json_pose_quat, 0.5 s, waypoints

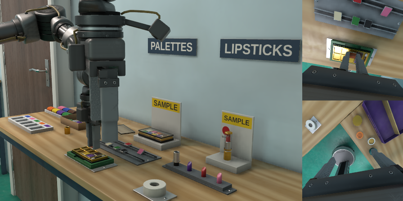R 479 -323 1083, 0 0 -100, 0 -100 0, 110. L 523 167 891, 1 0 -100, 40 -92 0, 19. Camera 409 -807 1207, 28 94 -19, 96 -29 0
{"right": {"position": [0.479, -0.323, 1.083], "rotation": [0.000, -1.000, 0.000, 0.000], "gripper": 0.110}, "left": {"position": [0.523, 0.167, 0.891], "rotation": [0.001, -0.979, -0.203, -0.003], "gripper": 0.019}}

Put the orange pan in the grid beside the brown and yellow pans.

{"right": {"position": [0.479, -0.324, 1.083], "rotation": [0.000, -1.000, 0.001, 0.000]}, "left": {"position": [0.522, 0.168, 0.883], "rotation": [0.002, -0.979, -0.202, -0.002], "gripper": 0.015}}
